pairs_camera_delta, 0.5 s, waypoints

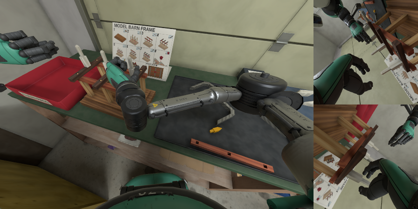R -93 -131 374, 27 -72 64, -96 -21 17, 31, tips 15 25 124, 23 72 124, 5 71 125, -10 40 66, -21 39 60. L -361 -196 345, 42 -70 58, -90 -34 25, 27, tips 15 -26 125, 24 -68 126, 6 -68 125, -10 -40 67, -22 -39 59. Base. Camera 448, 1 -62 -78

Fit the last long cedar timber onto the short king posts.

R: position x=+33 y=+15 z=-40 rotation rx=-15.2 ry=+0.4 rz=-9.5 grip=-4 thumb thumb_x=+0 thumb_y=+1 thumb_z=+0 index index_x=+1 index_y=-5 index_z=+1 middle middle_x=+1 middle_y=-3 middle_z=+0 ring ring_x=+0 ring_y=+0 ring_z=+0 little little_x=+0 little_y=+0 little_z=+0 | L: position x=+0 y=+0 z=+0 grip=+1 thumb thumb_x=+0 thumb_y=+0 thumb_z=+0 index index_x=+0 index_y=+0 index_z=+0 middle middle_x=-1 middle_y=+0 middle_z=+0 ring ring_x=+0 ring_y=+0 ring_z=+0 little little_x=+0 little_y=+0 little_z=+0 | base forward=+0 left=+0 turn_left=+0.0
